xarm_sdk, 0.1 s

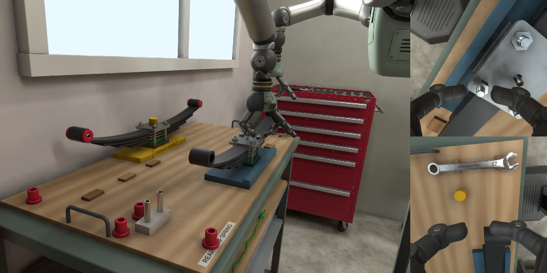R 456 -300 188, 0 -1 -100, -100 0 0, 23, tips 0 -21 128, 23 98 133, 0 20 131, -23 102 129. L 399 58 104, -4 -2 -100, 86 51 -4, 26, tips 0 23 129, 23 -102 129, 0 -21 131, -23 -102 129. Base. Camera 183 967 343, 39 -88 -26, -91 -42 5
right.set_servo_cartesian([455.8, -299.7, 188.4, 179.7, -0.4, -90.0])
right.set_gripper_position(158)
right.move_thumb(0.0, -21.5, 128.5)
right.move_index(23.0, 98.3, 133.0)
right.move_middle(0.0, 19.7, 131.0)
right.move_ring(-23.0, 102.3, 129.5)
left.set_servo_cartesian([398.6, 57.8, 104.4, -177.7, -0.3, 120.4])
left.set_gripper_position(173)
left.move_thumb(0.0, 22.6, 129.1)
left.move_index(23.0, -102.5, 129.1)
left.move_middle(0.0, -20.8, 130.5)
left.move_ring(-23.0, -102.2, 129.4)
base.move(0.0, 0.0, 0.0)

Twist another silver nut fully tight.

right.set_servo_cartesian([455.9, -299.6, 188.4, 179.8, -0.4, -90.0])
right.move_thumb(0.0, -22.0, 128.6)
right.move_index(23.0, 101.9, 129.3)
right.move_middle(0.0, 19.6, 131.0)
left.set_servo_cartesian([399.5, 57.8, 97.5, -177.9, -0.1, 120.6])
left.move_thumb(0.0, 23.0, 129.1)
left.move_index(23.0, -102.1, 129.0)
left.move_middle(0.0, -20.7, 130.4)
left.move_ring(-23.0, -102.0, 129.7)
base.move(0.1, 0.1, 0.0)
